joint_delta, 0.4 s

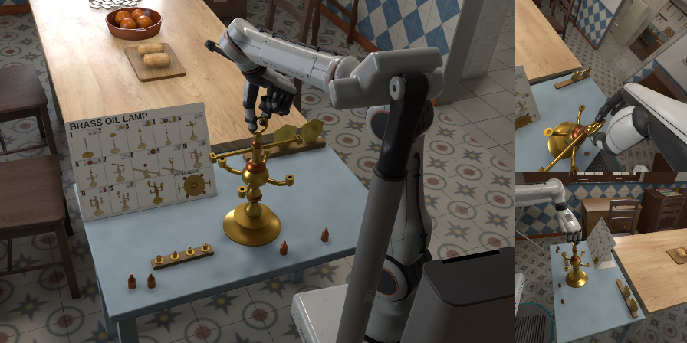R joints -31 6 89 -63 104 61, 549 179 1127, -6 11 -99, 49 -86 -12, 7, tips 21 45 176, 29 89 178, 8 57 91, -14 54 84, -30 54 77. Torso joints 462. Camera -686 578 1975, 75 -24 -62, -27 -96 5

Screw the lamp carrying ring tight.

R500510487492525511493t514504499i498500500m500500501r500500500l500500501
